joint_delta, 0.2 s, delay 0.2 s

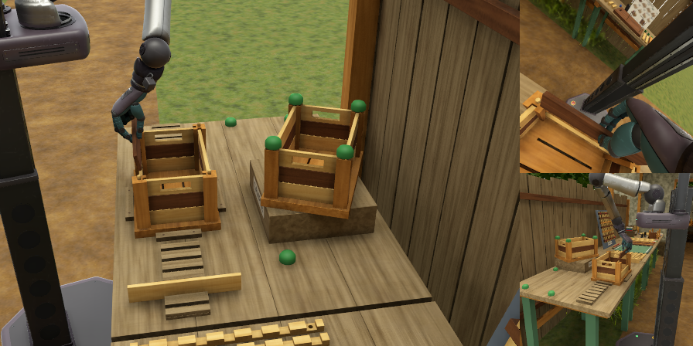R joints -8 76 -44 123 67 46 107, 219 -165 222, 18 -4 -98, -95 25 -18, 5, tips 15 37 124, 24 56 126, 7 57 125, -10 42 56, -22 41 51. Torso joints 997. Base. Camera -93 -1647 977, 36 78 -51, 91 -42 1

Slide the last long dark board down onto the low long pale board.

R511520515485509495503495t502520492i498490496m499492496r500500500l501500501 B500500500
